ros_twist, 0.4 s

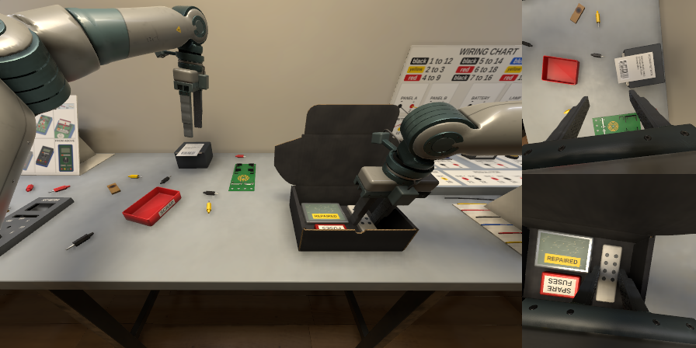R 466 -270 21, 21 0 -98, -1 -100 0, 39. L 700 217 188, 0 16 -99, 100 0 0, 84. Base. Head 0 32. Camera 144 -1 362, 85 0 -53, 0 -100 0

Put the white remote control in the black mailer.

right_twist: {linear: {x: -0.001, y: 0.001, z: -0.001}, angular: {x: 0.01, y: 0.00, z: 0.00}}
right_gripper: {position: 0.054}
left_twist: {linear: {x: 0.000, y: 0.000, z: 0.000}, angular: {x: 0.00, y: 0.00, z: 0.00}}
left_gripper: {position: 0.084}
cmd_vel: {linear: {x: 0.000, y: 0.000}, angular: {z: 0.000}}
head: {pan: 0.00, tilt: 0.00}
